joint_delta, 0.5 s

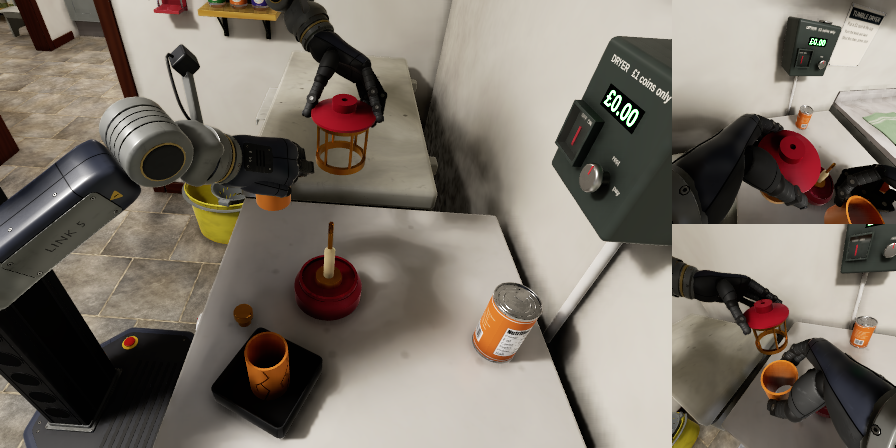R joints 44 32 -70 109 46 -62 45, 459 21 216, -12 70 -71, 99 17 0, 50, tips 15 13 124, 24 77 125, 6 79 125, -10 43 56, -22 41 51. L joints 56 89 -101 94 104 -25 40, 561 115 268, -3 -70 -71, -100 4 1, 96, tips 15 11 123, 20 -106 124, 4 -95 126, -12 -93 122, -27 -93 108. Torso joints 693. Base. Camera 565 -485 556, -1 75 -66, 100 5 5

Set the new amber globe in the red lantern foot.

R462617606379614501456485t501518497i499491499m500490498r500500500l501499501 L502502501502501499501485t501477504i498513503m501509500r500500500l500499499 B500500500
